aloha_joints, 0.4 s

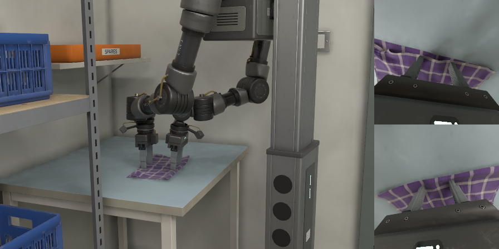R joints 4 -7 -60 77 29 -79 16, 311 59 795, 12 3 -99, -27 96 0, 60. L joints 15 1 -25 71 -51 -81 -88, 420 93 794, -1 -1 -100, 30 -95 0, 64. Torso joints 945. Base. Camera -532 1389 1236, 50 -85 -18, -86 -51 -1
[0.253, 0.015, -0.429, 1.235, -0.897, -1.407, -1.533, 0.58, 0.064, -0.124, -1.054, 1.341, 0.506, -1.372, 0.285, 0.55, 0.945, 0.000, 0.000, 0.000]

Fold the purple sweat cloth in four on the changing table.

[0.252, 0.018, -0.431, 1.236, -0.896, -1.404, -1.533, 0.53, 0.059, -0.123, -1.047, 1.340, 0.501, -1.365, 0.282, 0.50, 0.944, 0.000, 0.000, 0.000]
